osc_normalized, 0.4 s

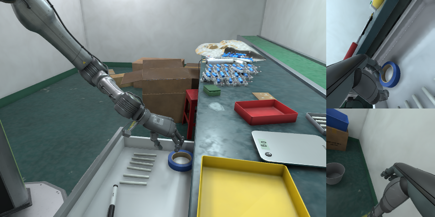R 729 -265 913, 0 0 -100, 100 0 0, 114, tips 18 -13 147, 25 124 148, 5 125 149, -15 125 145, -33 123 122. L 389 664 647, -15 32 -94, -73 -67 -11, 49, tips 18 -22 148, 28 -89 149, 7 -90 150, -12 -48 79, -25 -47 71. Camera 969 246 1143, -75 51 -41, 57 82 -1

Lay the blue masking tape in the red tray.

[0.000, 0.000, 0.000, 0.000, 0.000, 0.000, -1.00, 0.000, 0.000, 0.000, 0.000, 0.000, 0.000, 0.000, 0.000, 0.000, 0.000, 0.000, 0.000, 0.000, 0.000, 0.000, -0.003, -0.001, 0.001, 0.003, -0.002, 0.003, 0.13, 0.000, 0.000, 0.000, 0.000, 0.000, 0.000, 0.000, 0.000, 0.000, 0.000, 0.000, 0.000, 0.000, 0.000, 0.000]
